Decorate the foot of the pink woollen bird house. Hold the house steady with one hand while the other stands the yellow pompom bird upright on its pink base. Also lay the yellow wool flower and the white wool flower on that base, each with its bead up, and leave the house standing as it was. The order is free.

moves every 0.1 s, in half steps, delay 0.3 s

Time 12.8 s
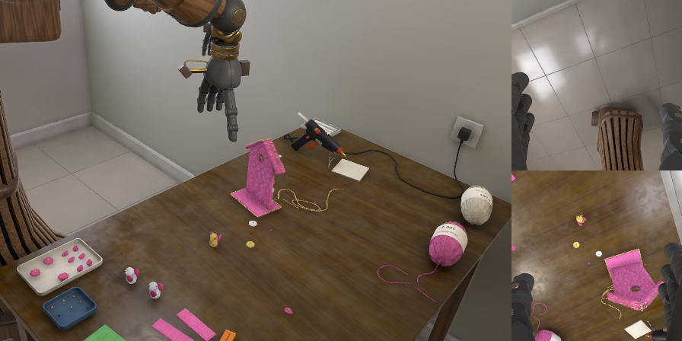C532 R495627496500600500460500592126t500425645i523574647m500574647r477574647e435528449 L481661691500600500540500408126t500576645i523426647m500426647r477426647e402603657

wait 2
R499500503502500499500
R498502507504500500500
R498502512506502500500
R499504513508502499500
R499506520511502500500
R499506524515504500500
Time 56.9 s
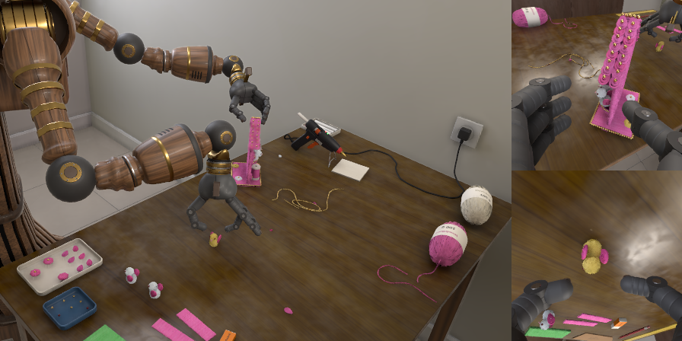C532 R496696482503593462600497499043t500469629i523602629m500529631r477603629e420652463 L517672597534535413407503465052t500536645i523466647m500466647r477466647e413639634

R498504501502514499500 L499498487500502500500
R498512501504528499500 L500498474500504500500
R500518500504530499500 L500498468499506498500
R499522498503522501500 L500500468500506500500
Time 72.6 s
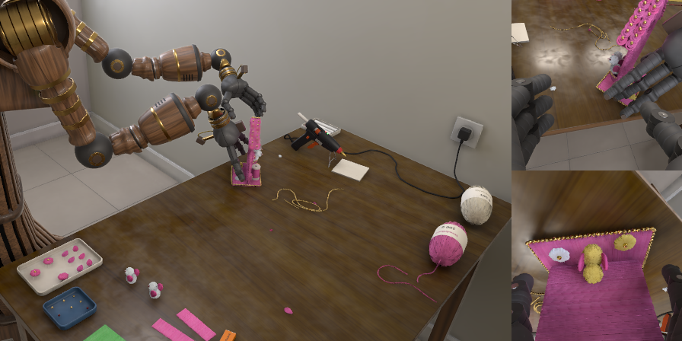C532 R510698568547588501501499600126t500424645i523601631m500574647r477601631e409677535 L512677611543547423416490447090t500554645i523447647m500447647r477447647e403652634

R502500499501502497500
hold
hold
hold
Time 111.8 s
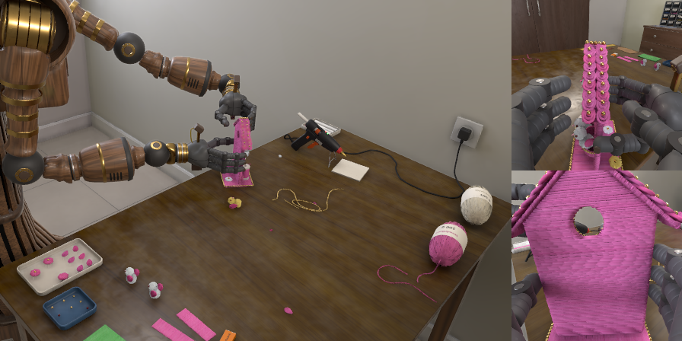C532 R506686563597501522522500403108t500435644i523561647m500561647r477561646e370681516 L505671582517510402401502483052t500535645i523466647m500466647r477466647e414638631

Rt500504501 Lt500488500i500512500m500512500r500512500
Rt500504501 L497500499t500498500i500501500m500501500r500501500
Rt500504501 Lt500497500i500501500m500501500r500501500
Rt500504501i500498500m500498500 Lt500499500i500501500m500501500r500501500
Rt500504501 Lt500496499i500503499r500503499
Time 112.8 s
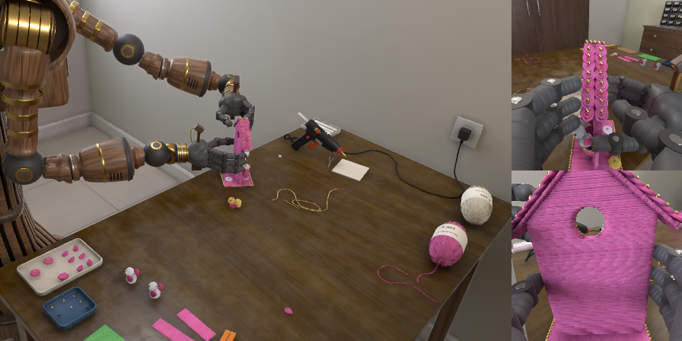C532 R506686563597501522522500403106t500437645i523561646m500561646r477561646e370681516 L505671581517510402401502483031t500524645i523477646m500476647r477477646e414639631

R500498500502500499500
hold
Ri500498501 Lt500498500
Rr500498500
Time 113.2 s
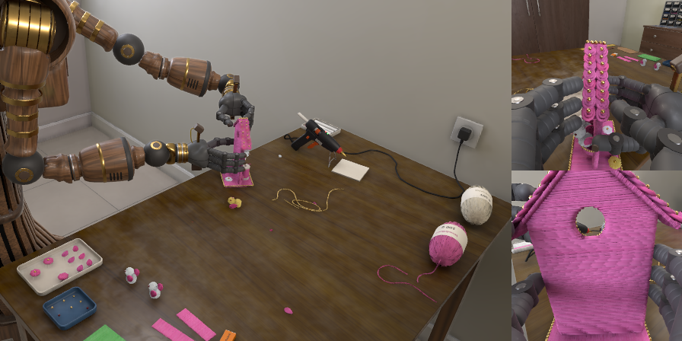C532 R506686563597501522522500403105t500438645i523561646m500561646r477561646e370681516 L505671581517510402401502483028t500523645i523478646m500477647r477478646e414639631

Rt500502501
Li500501500m500502499r500501500
hold
Rt500499500i500501500m500500501r500501500
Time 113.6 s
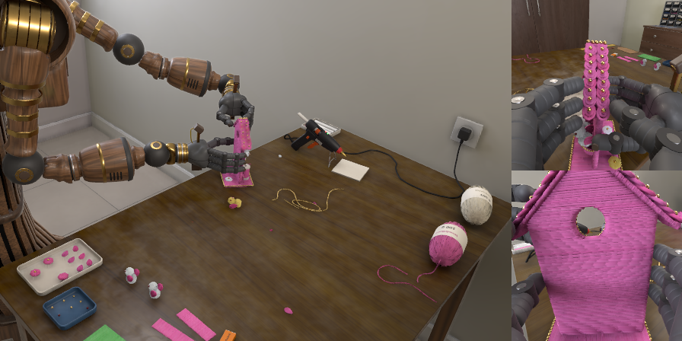C532 R506686563597501523523500403105t500438645i523561647m500561646r477561647e370681516 L505671581517510402401502483026t500522645i523479646m500478647r477479646e414639631

Rt500497500i500504499m500502500r500504499
Rt500494501i500518497m500507501r500518497
Rt500492501i500529491m500510500r500529491 Lt500499500
Rt500493501i500534485m500511500r500534485
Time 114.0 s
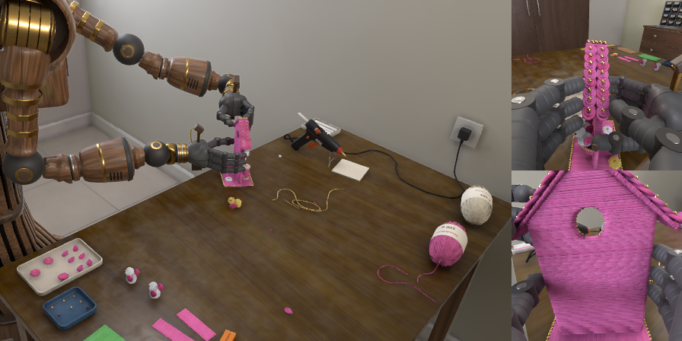C532 R506686563597501523523500403106t500437645i523561647m500561647r477561647e370681516 L505671581517510402401502483025t500522645i523479646m500479647r477479646e414639631

Ri500525486r500525486 L500498500m500501500
Rt500495499i500514490r500515490
Rt500496499i500506495r500506496
Rr500502498 Lm500502500
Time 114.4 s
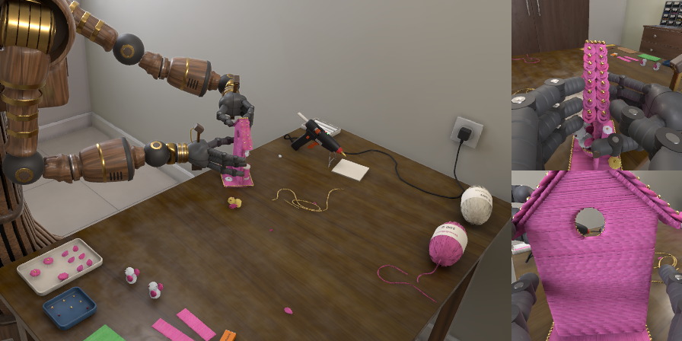C532 R506686563597501523523500403126t500429646i523593636m500573647r477593636e370681516 L505671581517510402401502483025t500522645i523479646m500479646r477479646e414639631

R497500499
R488500498r500501499 Li500501500
R479500495 Lt500498499r500501500
R472498494r500503498
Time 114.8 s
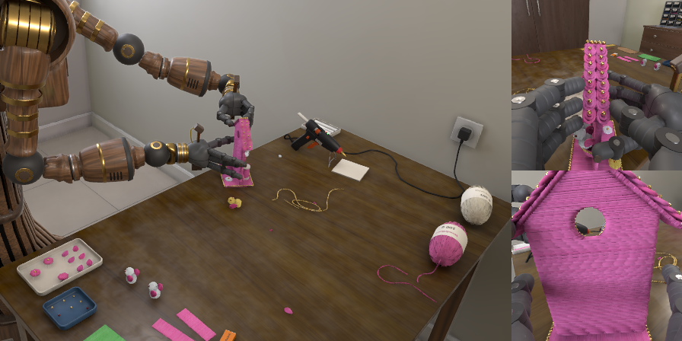C532 R506686563597501522522500403126t500425645i523602629m500574647r477601631e370681516 L505671581517510402401502483025t500521645i523479646m500479647r477479646e414639631

R469498493r500503497
R481498495r500502498 Lt500499500
R493500498
hold
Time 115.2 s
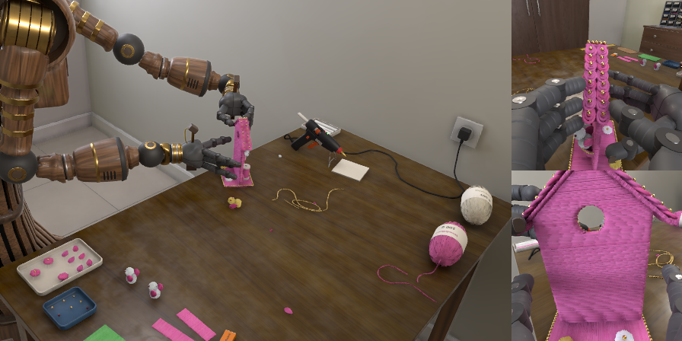C532 R501686562597501523523500403126t500425645i523602629m500574647r477601631e366680516 L505671581517510402401502483024t500521644i523480646m500479647r477480646e414639631

hold
R494498496t500504500m500496500
R489498489t500512500m500488500
R487498484499500503500
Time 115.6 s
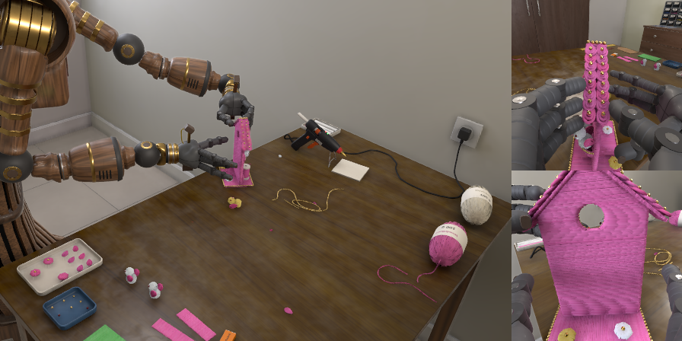C532 R499686562597501523522500403126t500425645i523602629m500574647r477603629e363680515 L505671581517510402401502483024t500521645i523480646m500479647r477480646e414639631

R487500479498502505500t500510499m500490499
R493500477499504509500t500508499m500490499
R497498477498506512500t500506500m500489500
R499500475497506514500t500506500m500488500
